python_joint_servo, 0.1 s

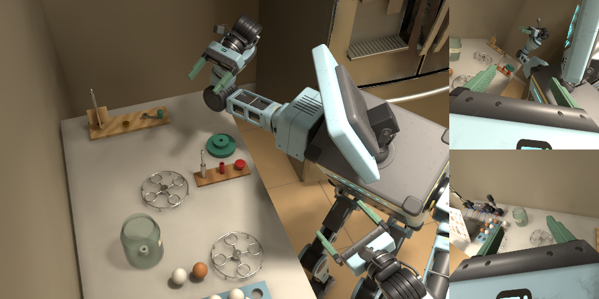R joints 34 77 94 126 -81 115 26, 254 -501 405, 92 -5 -39, -5 -100 -1, 89. L joints 95 12 -14 105 -60 85 0, 409 44 367, -40 -91 -7, -86 35 36, 110. Torso joints 304. Base. Camera 1109 263 1372, -52 -42 -74, -62 79 -1
right.servo_j([0.589, 1.344, 1.632, 2.194, -1.414, 2.007, 0.448])
right.gripper.move(0.089)
left.servo_j([1.656, 0.210, -0.236, 1.835, -1.046, 1.492, -0.002])
left.gripper.move(0.110)
torso.move(0.304)
base.move(0.000, 0.000, 0.000)

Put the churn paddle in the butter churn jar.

right.servo_j([0.369, 1.326, 1.785, 2.139, -1.550, 2.006, 0.371])
left.servo_j([1.657, 0.210, -0.236, 1.834, -1.046, 1.492, -0.002])
